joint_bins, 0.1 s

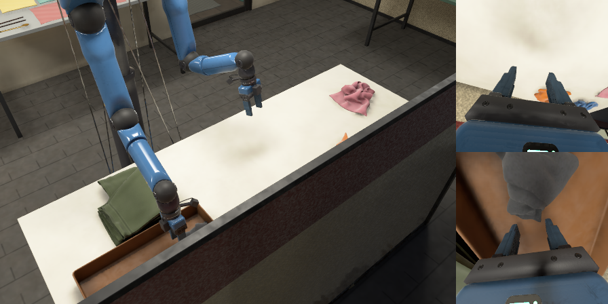R joints 24 20 60 1 -67 85, 551 -427 51, 21 -8 -97, 92 -32 23, 54. L joints -4 5 113 0 -102 0, 503 182 228, 26 -2 -97, 9 100 0, 62. Torso joints 826. Base. Camera 1130 -996 1246, -39 61 -69, 84 54 0

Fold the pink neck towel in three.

127 125 142 128 117 129 167 128 128 128 128 128 128 168 128 128 128 128
